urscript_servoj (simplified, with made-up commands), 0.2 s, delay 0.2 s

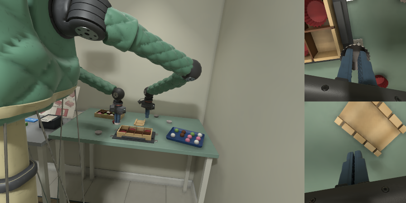R joints 66 48 -97 87 74 -65 74, 784 -338 66, 0 0 -100, 50 86 0, 2. L joints 69 11 -109 98 65 -71 79, 575 -161 69, -1 0 -100, 26 97 0, 11. Torso joints 927. Base. Camera -492 -586 541, 95 16 -26, 19 -98 9
right: servoj([1.1581, 0.8383, -1.6927, 1.5220, 1.2891, -1.1333, 1.2921])
right: rq_move(251)
left: servoj([1.2055, 0.1912, -1.9061, 1.7051, 1.1334, -1.2415, 1.3855])
left: rq_move(229)
set_torso([0.927])
set_base([0.000, 0.000, 0.0000])

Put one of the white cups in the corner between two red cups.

right: servoj([1.1817, 0.7154, -1.6692, 1.2267, 1.3893, -1.1346, 1.0952])
right: rq_move(242)
left: servoj([1.1882, 0.0860, -1.8994, 1.6343, 1.1390, -1.2546, 1.4178])
left: rq_move(226)
set_base([0.000, 0.000, -0.0002])
